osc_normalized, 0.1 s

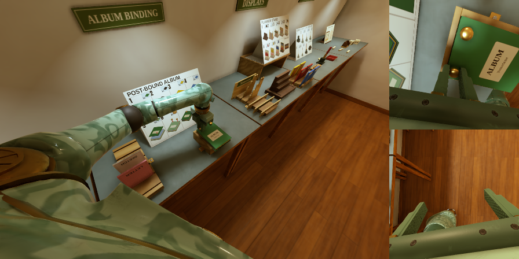R 305 -433 421, 42 -10 -90, -21 -98 1, 110. L 534 199 89, 0 0 -100, -40 -91 0, 19. Base. Head 26 49. Camera 112 34 591, 59 28 -75, 43 -90 0

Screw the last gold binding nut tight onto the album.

[0.000, 0.000, 0.000, 0.000, 0.000, 0.000, -1.00, 0.003, 0.002, 0.000, 0.001, -0.001, -0.313, 0.98, 0.000, 0.000, 0.000, 0.000, 0.000]
